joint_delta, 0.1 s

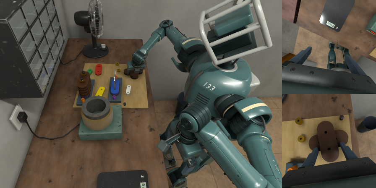R joints 104 96 -123 133 -124 97 136, 266 -466 949, -4 -47 -88, -100 10 0, 72. L joints 109 63 -76 123 -65 110 -114, 329 248 1178, 0 -1 -100, 0 -100 1, 110. Torso joints 445. Base. Camera 562 462 1747, -25 -64 -72, -95 30 6

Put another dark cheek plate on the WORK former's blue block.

R501501502501501502499460 B500500500
